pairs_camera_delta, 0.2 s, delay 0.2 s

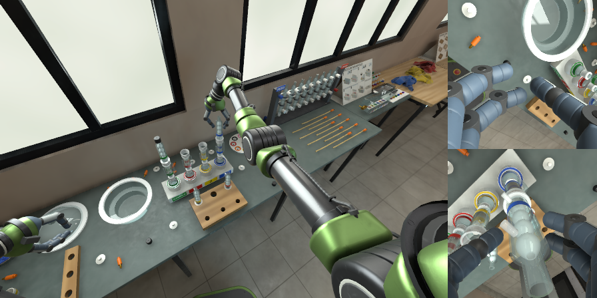R -25 -115 875, 12 72 68, 99 -3 -14, 38, tips 0 -27 144, 12 28 147, -12 28 147. L -486 250 557, 9 32 94, 22 -93 30, 9, tips 0 16 145, 12 -17 147, -12 -2 144. Base. Camera 1691, 0 -67 -74

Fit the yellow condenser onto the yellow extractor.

R: position x=+0 y=-3 z=-4 grip=+3 thumb thumb_x=+0 thumb_y=-2 thumb_z=+1 index index_x=+0 index_y=+1 index_z=+0 middle middle_x=+0 middle_y=+1 middle_z=+0 | L: position x=+0 y=+0 z=+0 grip=-1 thumb thumb_x=+0 thumb_y=+0 thumb_z=-1 index index_x=+0 index_y=+0 index_z=+0 middle middle_x=+0 middle_y=+0 middle_z=+0 | base forward=+0 left=+0 turn_left=+0.0
